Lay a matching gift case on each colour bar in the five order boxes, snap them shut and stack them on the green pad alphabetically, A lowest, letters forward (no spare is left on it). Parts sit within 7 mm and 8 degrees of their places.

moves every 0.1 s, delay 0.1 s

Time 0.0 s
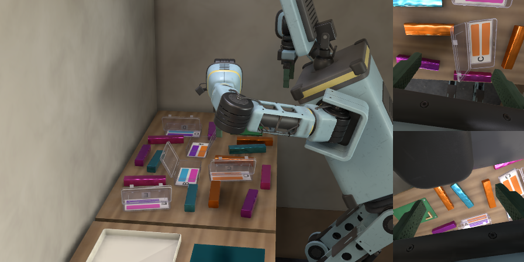C521 R586657777500600500471500404110e599619852 L521680716500600501530499595110e524638641

hold
L499501498500502500500
L496503494500504500500
L492507489500508500500
L488511484499513500500
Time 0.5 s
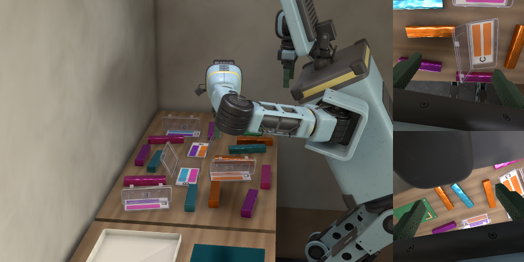C521 R586657777500600500471500404110e599619852 L520681715500600501534499594110e524638640

L486513480499516500500
L485513479500518500460
L485512480500519500460
L485511481500520500460
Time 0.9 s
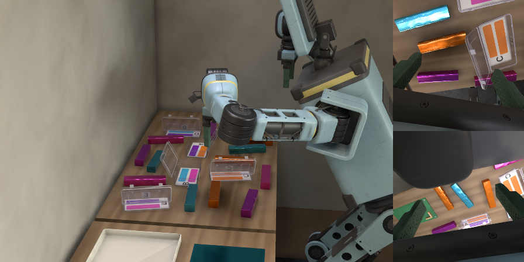C521 R586657777499600500471500404110e599619852 L514686708500600500553500585110e526643633

L486512481500520500500
L487512482500519500500
L487511482500519500460e507505487
L487511482500520500468e507504488
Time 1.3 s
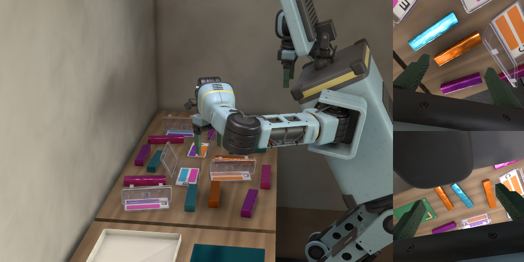C521 R586657777499600500471500404110e599619852 L508692698500600500578500563080e529648626

L487512483500520500500e506505490
L487512482500520500500
L487512482500520500500
L487513482500519500500
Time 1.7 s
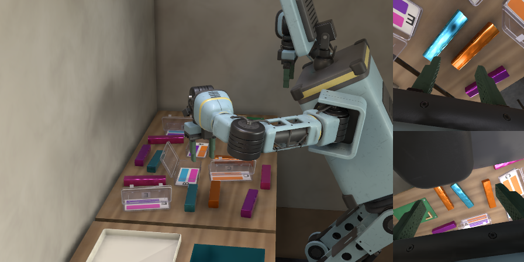C521 R586657777500600500471500404110e599619852 L502697691500600500593500537055e532650621

L487515482500519500500
L487517481500520500500
L487518482500518500500
L488518485500516500500
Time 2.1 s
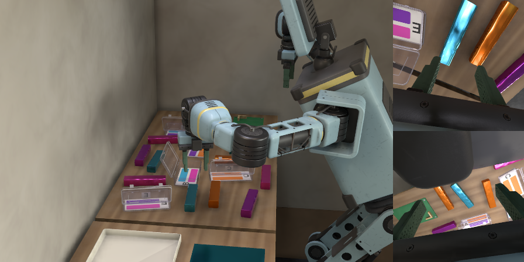C521 R586657777499600500471500404110e599619852 L497703684500600500599500512055e534653617

L491515488500513500500
L494510492500508500500
L497505495500504501500
hold
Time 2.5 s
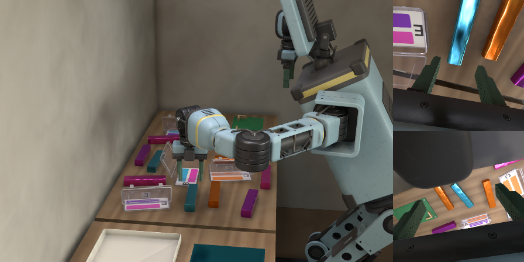C521 R586657777500600500471500404110e599619852 L493709678500600500600500493055e536656615

L500500500
hold
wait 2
L501505505
L501510511
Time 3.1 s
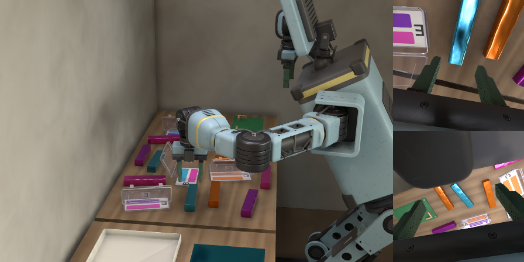C521 R586657777500600500471500404110e599619851 L492710678500600500600500492055e536656615

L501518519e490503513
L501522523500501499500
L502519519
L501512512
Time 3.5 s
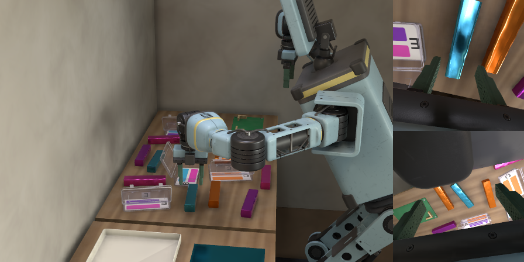C521 R586657777499600500471500404110e599619851 L493715684500600500600500492055e532658620

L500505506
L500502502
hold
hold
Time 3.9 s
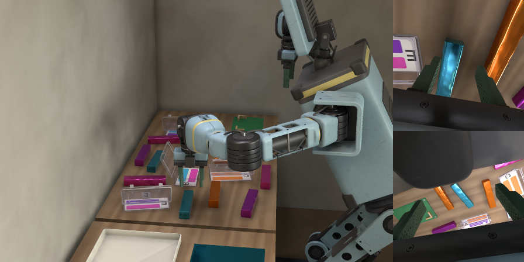C521 R586657777500600500471500404110e599619851 L493720688501600500600499491055e531659622

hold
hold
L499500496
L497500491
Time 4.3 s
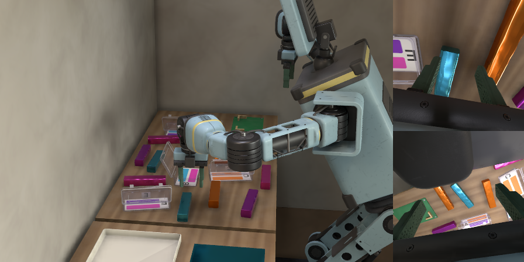C521 R586657777500600500471500404110e599619852 L493720688501600500600499491055e531659622

L494500484
L492500478
L492500475
L492500477500501501491
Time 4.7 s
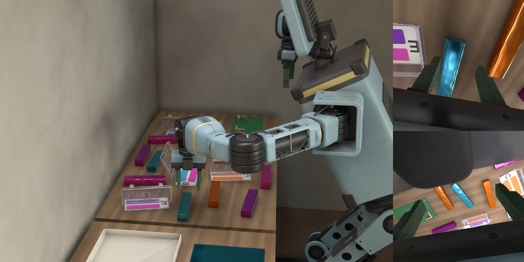C521 R586657777500600500471500404110e599619852 L491720683501600500600499491055e533660619

L494500483
L496500490
hold
hold
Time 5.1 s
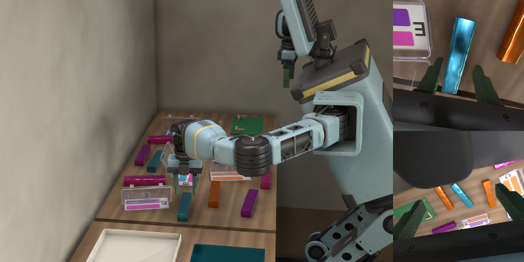C521 R586657777500600500471500404110e599619852 L488720675500600500600500490046e536660615

L500499500
hold
hold
hold
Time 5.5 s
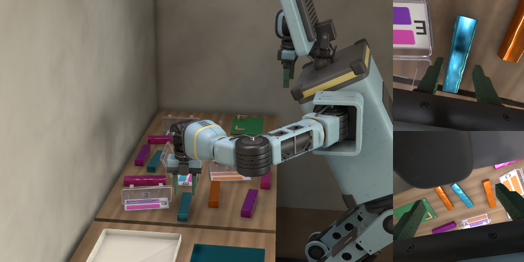C521 R586657777500600500471500404110e599619852 L488719674500600500600500490046e536660615

L499505497
L499511495
L499516496
L500518498e499502501
L500515500
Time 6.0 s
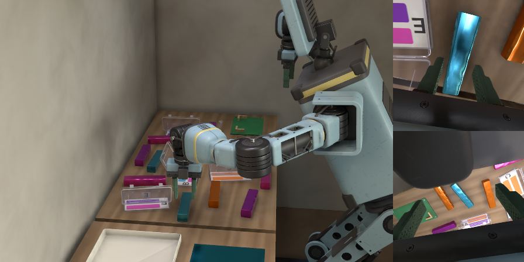C521 R586657777500600500471500404110e599619852 L488723673500600500600500490046e537661615

L500509500
L500504500
hold
hold
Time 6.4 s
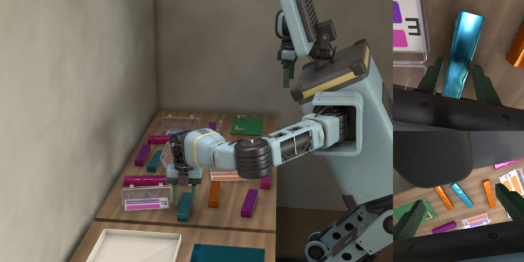C521 R586657777500600500471500404110e599619851 L488728672500600500600500490046e536662615

L500500500500500499486
hold
hold
hold
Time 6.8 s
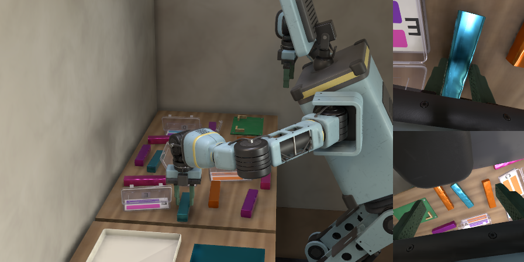C521 R586657777500600500471500404110e599619851 L487728672501600500600499490034e536662615

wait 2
L500494501
L501487503
L503476511
L505470521
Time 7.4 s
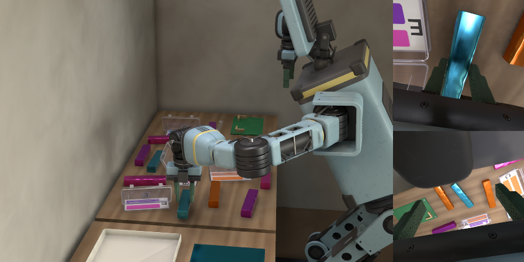C521 R586657777500600500471500404110e599619851 L488725673501600500600499490034e536661615

L508472534
L511480544499501500500
L512488549e481494529
L513493551e481495532
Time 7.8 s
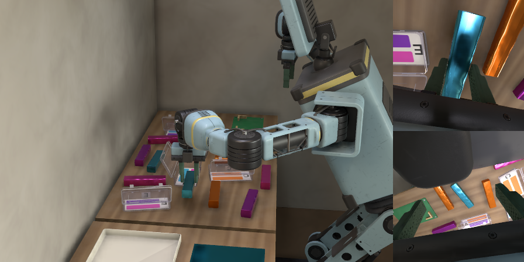C521 R586657777500600500471500404110e599619851 L491714687500600500599500490034e531658622

L513497552500501500500e481498536
L513500551e483500537
L513499552501501500500e485500539
L513500551e487500540
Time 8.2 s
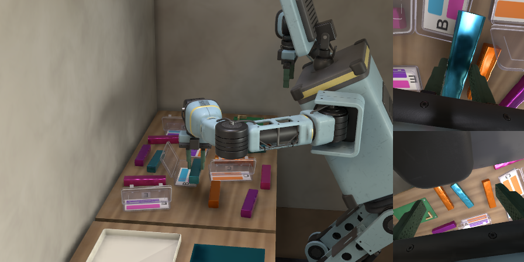C521 R586657777500600500471500404110e599619851 L497713709500600499599500489034e523657638

L512500545
L510500537
L507500526
L504500516
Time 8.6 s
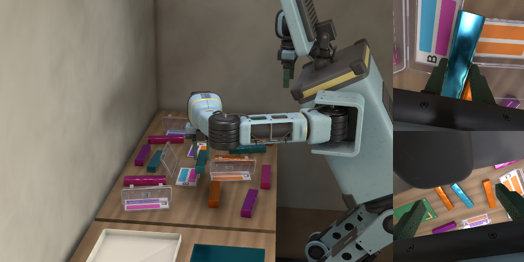C521 R586657777500600500471500404110e599619851 L502713730501600500599499488034e519657654

L502499507
hold
hold
L494500500499501500500
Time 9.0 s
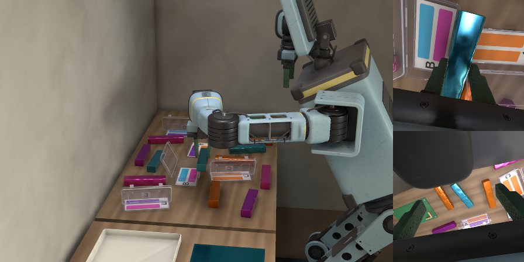C521 R586657777500600500471500404110e599619851 L503713732500600500599500488034e518657658

L487500501
L477501502497500501500
L469501502496500501500
L468502503496500501500
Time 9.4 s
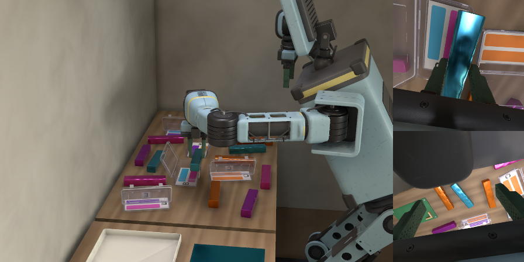C521 R586657777500600500471500404110e599619852 L496713733500600497599500487034e518657661

L471503503496500501500e499497521
L480507503
L488509503498500501500
L495512503
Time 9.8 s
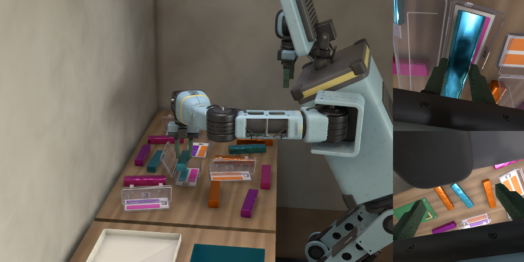C521 R586657777500600500471500404110e599619851 L485715734499600492599500487034e517657669

L499512503
L501509504
L501505505501500500500
L501504504503500500500
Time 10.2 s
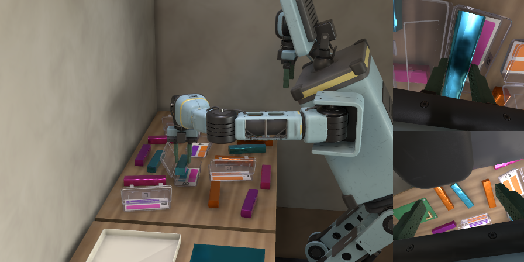C521 R586657777500600500471500404110e599619851 L484719736499600491599500487034e518659672

L500506500504500501500
L499510498506500506500
L499513498507501511500
L500511498505501513500
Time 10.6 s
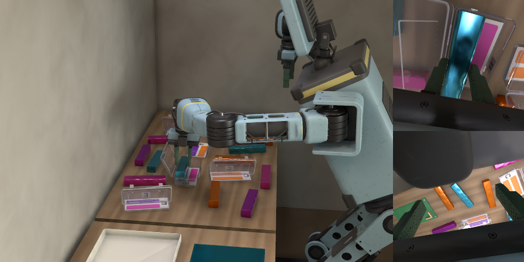C521 R586657777500600500471500404110e599619852 L484723736493600498599507487034e518661668

L501508499503500512500
L501504500502500507500
hold
hold
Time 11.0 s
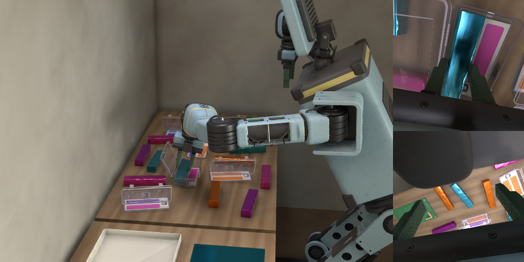C521 R586657777500600500471500404110e599619852 L485726736479598503597521487034e518663662

hold
L500500500500500500508
hold
hold
hold
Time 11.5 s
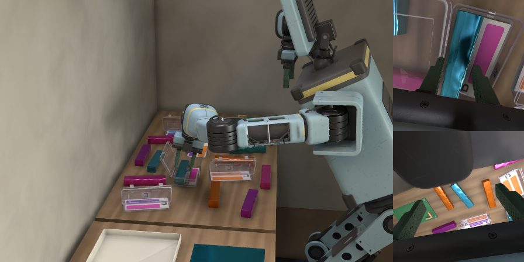C521 R586657777500600500471500404110e599619852 L485726736479598503597521487042e518663662

L501495500499500498500e500494500
L503485499499500494500e499489503
L513480498499500492500
L527483497499500491500
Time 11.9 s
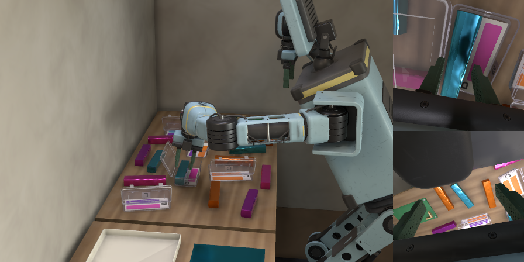C521 R586657777500600500471500404110e599619851 L485723736483599502598517487042e518661662

L540489495499500491500
L549493494498500490500
L553496494499500492500e501498490
L553498495
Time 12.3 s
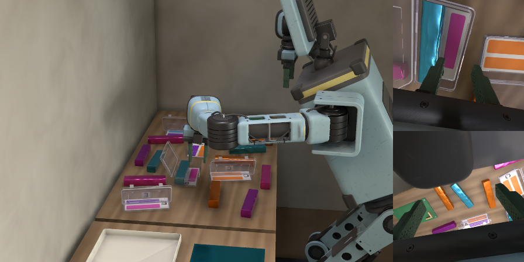C521 R586657777500600500471500404110e599619852 L498718734495600501599506487042e518659659

L552499495500500499512
L552500494
L552500494
L552500495e500500505
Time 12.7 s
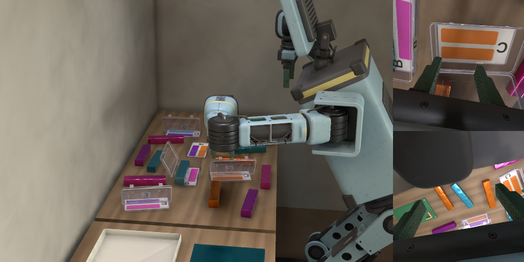C521 R586657777500600500471500404110e599619852 L521717732499600500599501487052e518659655

L552501495e499498508
L552501495
L548502495
L541503496
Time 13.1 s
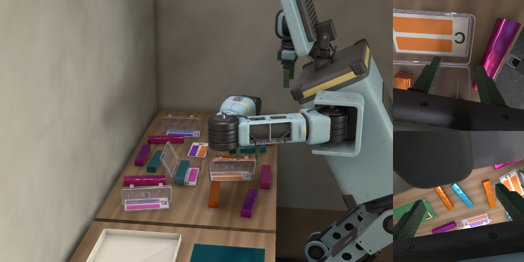C521 R586657777500600500471500404110e599619852 L546717729499600500599501487054e518659658

L530505497
L519507498
L509506499
L503503500
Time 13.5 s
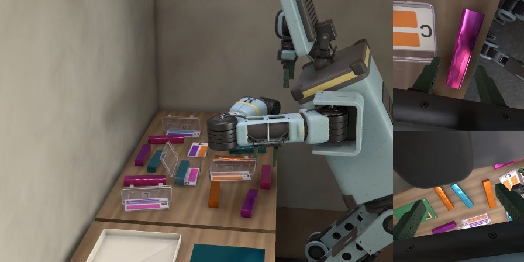C521 R586657777500600500471500404110e599619851 L560719727500600500599500487054e518662663

L501501500500501500500
hold
hold
L499504502
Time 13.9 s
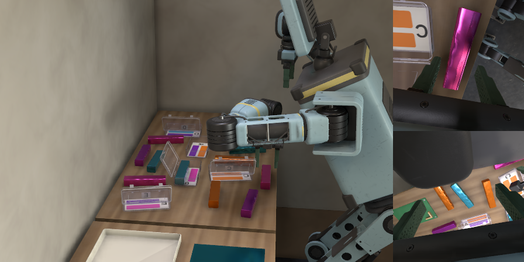C521 R586657777500600500471500404110e599619851 L561720727500600500599500486054e518663664

L499510503500501500500
L500515502
L500517500
L500514500
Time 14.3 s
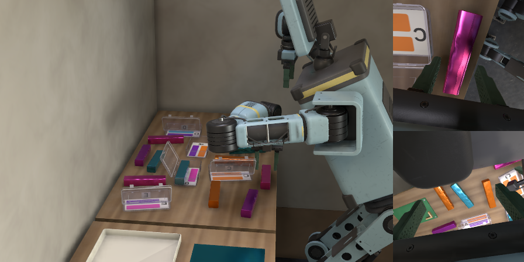C521 R586657777500600500471500404110e599619851 L560724728500600500599500485054e518665665

L500508500
L500503500
L500501500
hold
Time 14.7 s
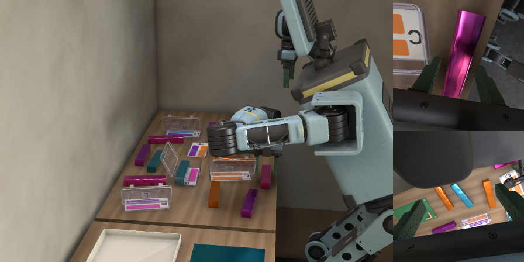C521 R586657777500600500471500404110e599619851 L560728728500600500599500485054e518668665

L500500500500500500477
hold
hold
hold
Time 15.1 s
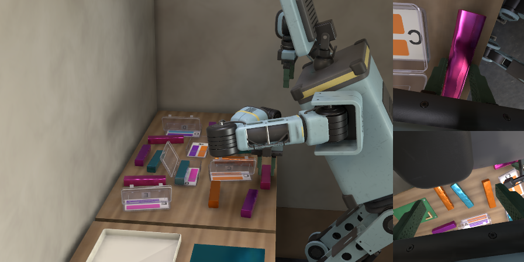C521 R586657777500600500471500404110e599619851 L560728728500600500599500485034e518668665

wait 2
L500493500
L501485499500501500500e498487499
L503472496
L505461493500502500500
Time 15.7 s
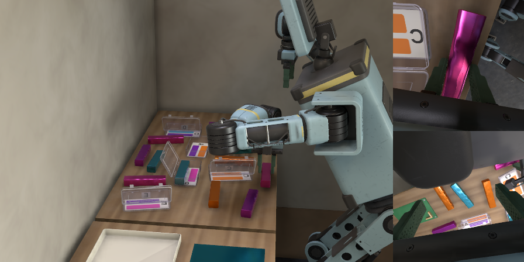C521 R586657777500600500471500404110e599619851 L561725728500600500599500485034e518665665

L506452491500503500500
L505449494500503500500
L498453510499503499500
L490461528499504499500
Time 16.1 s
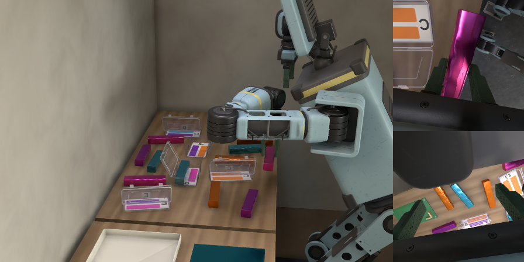C521 R586657777500600500471500404110e599619852 L563708725500600500598501482034e518653663

L484473542500504500500e502481531
L480486547500504500500
L478493550500504500500
L477498551500504500500
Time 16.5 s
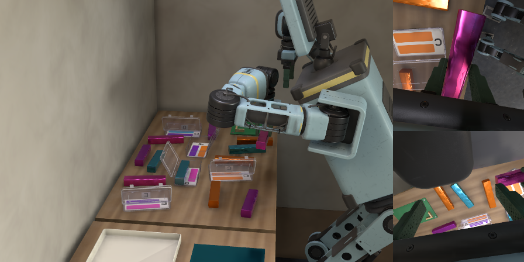C521 R586657777500600500471500404110e599619851 L557693740500600500597500475034e518645675

L477500551500504500500
L475501550501504501500
L470502546501504501500
L464502537500504500500e508500524
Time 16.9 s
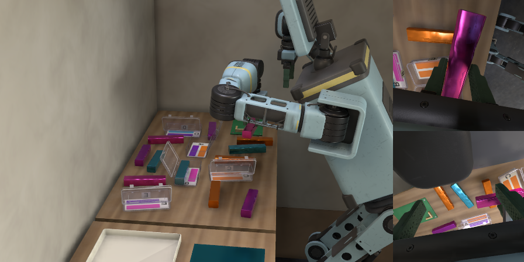C521 R586657777500600500471500404110e599619851 L547692762501600499595499470034e521646691

L459502511500504500500
L459501483501504501500
L465502461501504501500
L472500451501504501500
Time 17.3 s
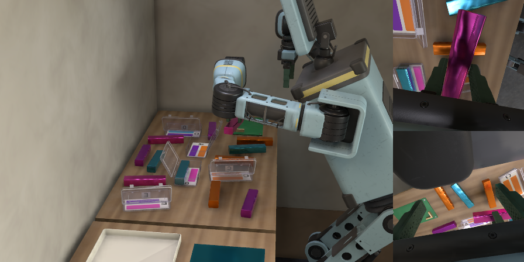C521 R586657778500600500471500404110e599619852 L531692768501600499593499464034e522647693

L478500449500503501500e492500449
L480500448500503500500e496499448
L481501448500503500500
L480502449500503500500
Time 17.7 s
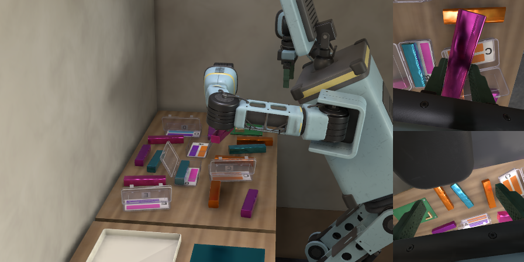C521 R586657777500600500471500404110e599619852 L520693746500600500591500459034e518648671

L481505455499503500500
L482504465499503500500
L486506480
L489508493
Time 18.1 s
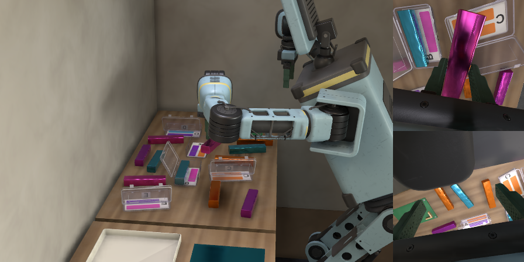C521 R586657777500600500471500404110e600619852 L512694727500600500589500454034e519650652

L494506499
hold
hold
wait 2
L497501503500498500500
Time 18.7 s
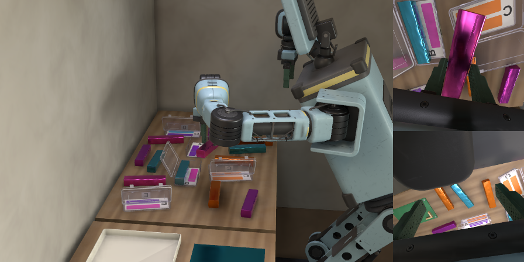C521 R586657777500600500471500404110e600618852 L509696725500600500589500454034e520652650

L493503505499496500500
L488507507498493501500
L483509509498489501500
L481510510497488501500
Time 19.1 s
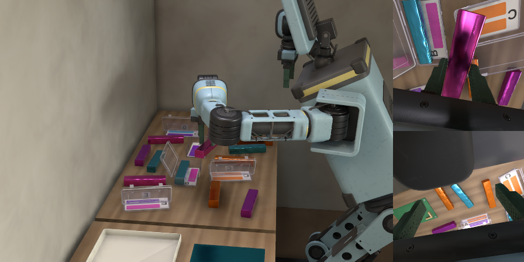C521 R586657777500600500471500404110e600618852 L506698727499600498591500460034e519652653

L480511511497487501500
L481514512497487501500
L482519511497488501500
L487524508498492501500
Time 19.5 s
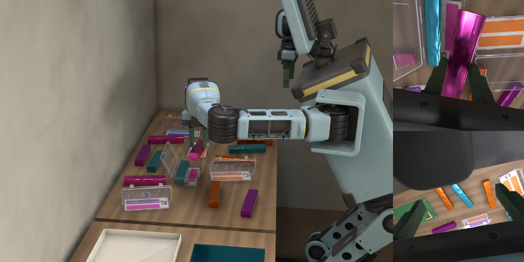C521 R586657777500600500471500404110e599618852 L498703732499600494598499478034e518654662

L493526506499495501500
L497524503e500509505
L500519502e500506502
L501515501
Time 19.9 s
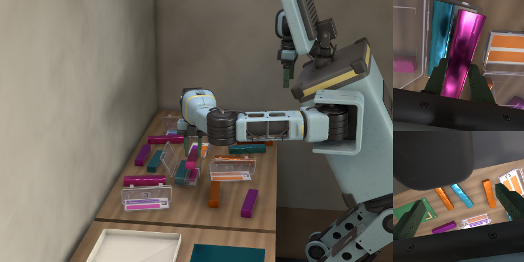C521 R586657777500600500471500404110e599618852 L494713734499600491599500487034e518659667

L501513502
L500508504
L500505506
L501504504502500500500
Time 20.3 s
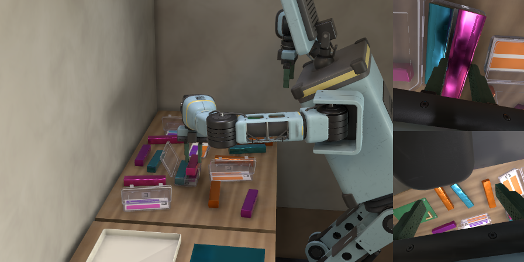C521 R586657777500600500471500404110e600619852 L494719735499600491599500487034e518661668

L501506500504500499500
L500508498506500499500
L500510497505500499500
L500509498504500500500
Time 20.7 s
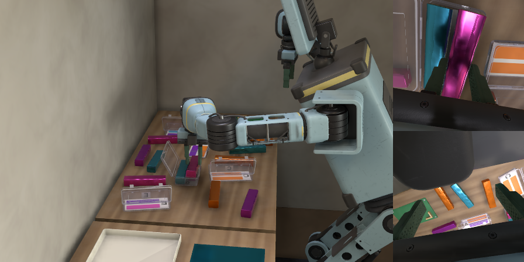C521 R586657777499600500471500404110e600619852 L494722736500600496599500487034e518664666

L500506499502500500500
hold
hold
L500500500
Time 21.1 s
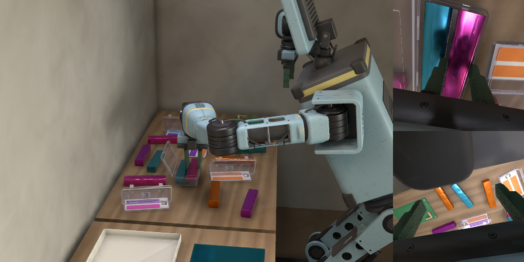C521 R586657777500600500471500404110e600619852 L494725736500600500599500487034e518665663

hold
L500500500500500500505
hold
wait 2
L500499500
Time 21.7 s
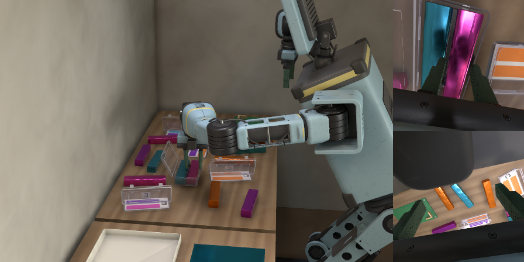C521 R586657777500600500471500404110e599619852 L494725736500600500599500487039e518666663

L500494500
L499486500500500500461
L494473501
L487463502e498479507
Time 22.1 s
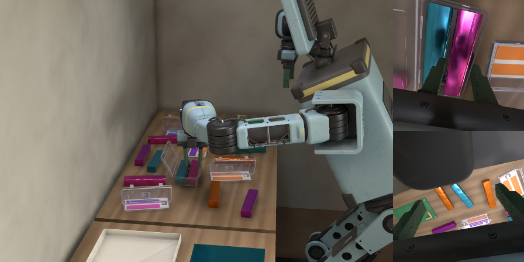C521 R586657777500600500471500404110e599619852 L494723736500600500599500487039e518664663

L479458503e498476512
L471459503e499477516
L462470504
L457481505
